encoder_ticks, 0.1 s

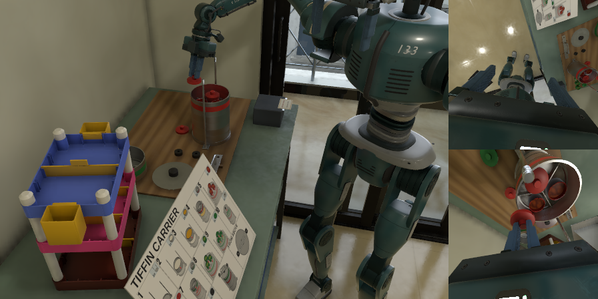R joints 62 119 -78 104 -71 58 -31, 277 -592 251, 33 5 -94, -20 98 -2, 14. L joints 153 10 -111 77 -29 100 -120, 352 16 586, 0 0 -100, 0 -100 0, 110. Torso joints 500. Base. Camera 1080 488 916, -53 -61 -60, -75 66 -1
2754,3405,1165,3234,1244,2702,1700,14,3784,2163,781,2926,1712,3185,686,110,500,0,0,2048

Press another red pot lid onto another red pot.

2726,3467,1156,3400,1175,2626,1870,0,3784,2162,781,2923,1713,3187,685,110,499,0,0,2048
